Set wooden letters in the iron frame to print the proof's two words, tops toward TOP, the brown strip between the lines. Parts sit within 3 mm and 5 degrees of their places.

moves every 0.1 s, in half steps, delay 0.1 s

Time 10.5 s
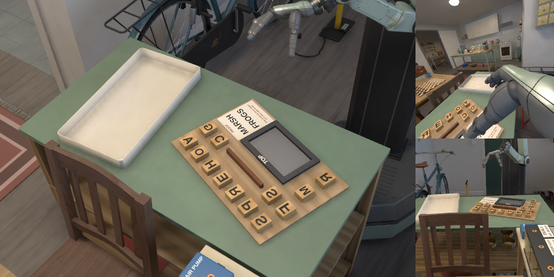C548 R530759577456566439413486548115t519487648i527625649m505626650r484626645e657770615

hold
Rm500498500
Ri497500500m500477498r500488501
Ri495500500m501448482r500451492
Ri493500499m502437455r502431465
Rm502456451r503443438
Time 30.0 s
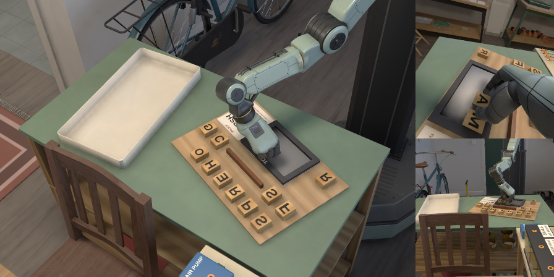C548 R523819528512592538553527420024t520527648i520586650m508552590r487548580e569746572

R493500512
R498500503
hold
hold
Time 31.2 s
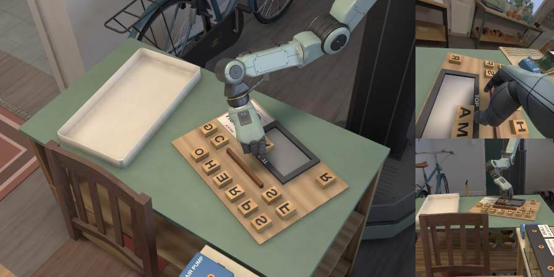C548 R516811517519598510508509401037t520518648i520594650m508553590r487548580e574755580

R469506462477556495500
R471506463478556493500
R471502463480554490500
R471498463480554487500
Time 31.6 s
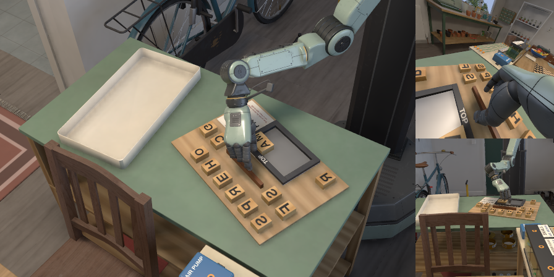C548 R509812508524596487467495406037t520517648i520595650m508553590r487548580e578759583

R469500462480554483500
R471502460481554481500
R471504460483552478500
R471508463483550475500
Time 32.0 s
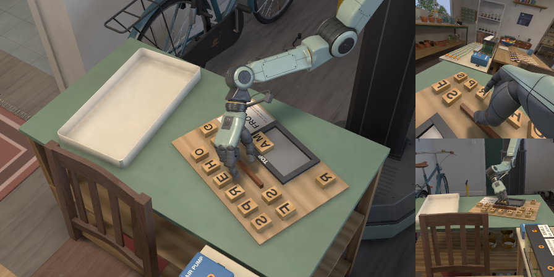C548 R503811498528589464432492428037t520517648i520595650m508553590r487548580e581761583

R475510468486544477500
R481510474489534479500
R489506484493518489500
R496502495
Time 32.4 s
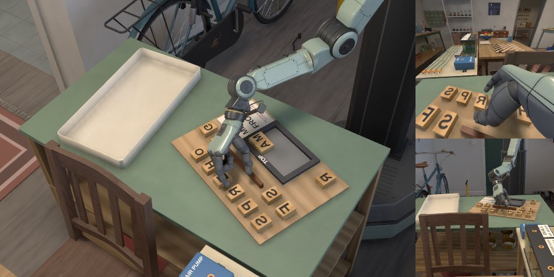C548 R499813492530581449415498447037t520517648i520595650m508553590r487548580e580759581

R500500500500502500500
hold
hold
R492518483
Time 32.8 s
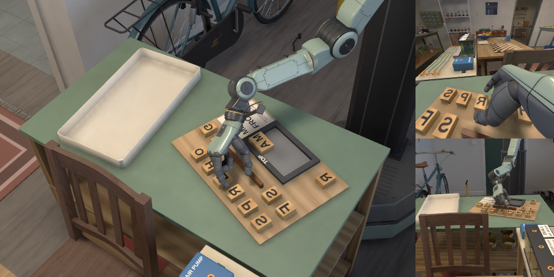C548 R499813492530581449415498448037t520517648i520595650m508553590r487548580e580760581

R484536469502500501500
R487540475
R495536490t500503500i500498500
R500522500t500506500i500495500
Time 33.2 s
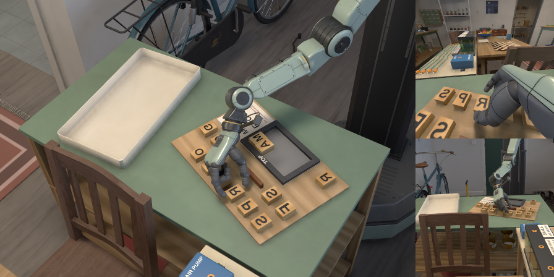C548 R496821487530581450415499447036t520518648i520594650m508553590r487548580e574754576

R502508501t500509500i500492500
Rt500510500i500490500
Rt499500500i500499500
R498502499t500503499i501495499m500500498r500500498
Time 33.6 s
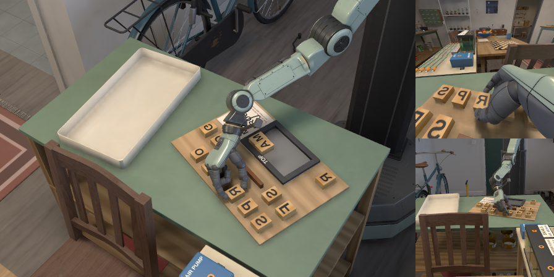C548 R496822487530581450415498448029t519523649i519589650m508553590r487548580e574753576

Rt500508498i501492498m500499496r500500496
Rt501509499i501492499
Rt501511499i501491499m500500496r500500496
R502496501m500500496r500500497
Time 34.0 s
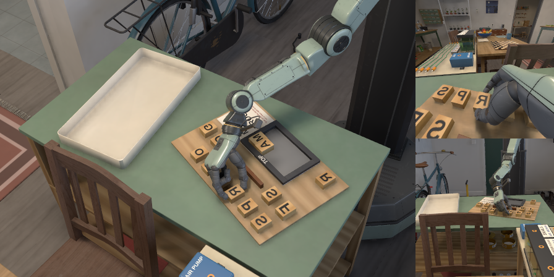C548 R496822487530581450415498448027t520524648i520588650m508552585r487548575e574753576

R502474501m500500496r500500497
R503452502i501490498m500500496r500501497
R515452517
R529466532m500500496r500501497
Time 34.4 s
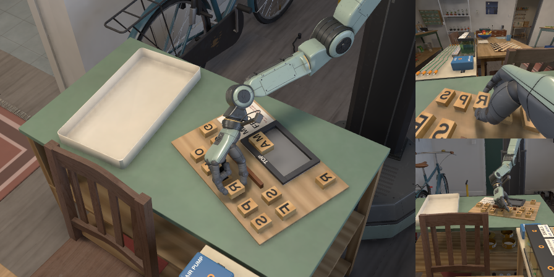C548 R498814489529581450415498448027t520524649i520588650m508552580r487549571e579758579

R537474542
R548484556i501490499m500501497r500501497
R559494568
R563500572
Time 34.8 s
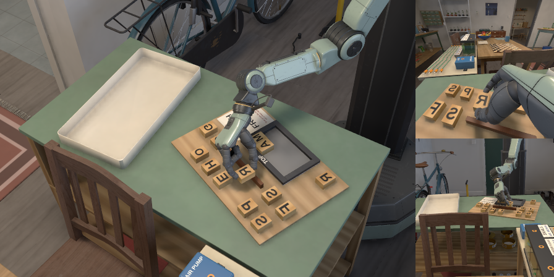C548 R508810501529581450415498448028t520524649i519588650m508553576r487550568e592768588

R565502574m500501499r500502499
R565504574
R563508570
R552514561
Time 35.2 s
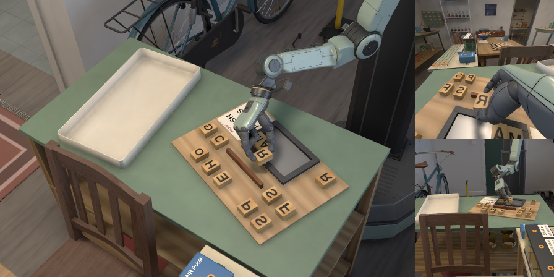C548 R522811517529581449414498448028t520524649i519588650m508554576r486552567e608776599

R540520546
R520514524
hold
R500502500
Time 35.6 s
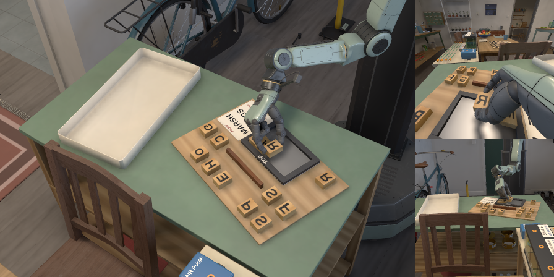C548 R527813523529581449415498448028t520524649i519588650m508554576r486552567e614778602

R500502500500498500500
hold
hold
R502512501
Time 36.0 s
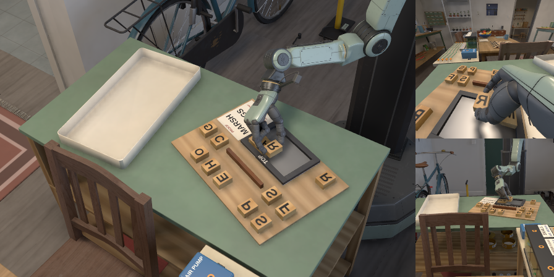C548 R527814523530581450415498447028t520524649i519588650m508554576r486552567e614778602

R501522503499498497500
R498518503
R495510504
R498508503
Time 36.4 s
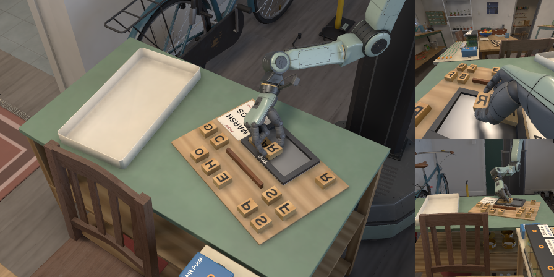C548 R527817524531581450416499446028t520524649i519588650m508554576r486552567e613778602

R499510502
R500512500
R500510500
R500508500
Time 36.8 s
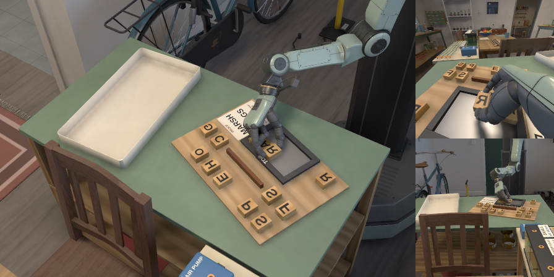C548 R527820524531581450416499446028t520524649i519588650m508554576r486552567e613778603

Rt500507499i501492499
Rt500502500i500497500
Rt500499500i500501500
hold
Rt500499500i500501500
Ri500501500
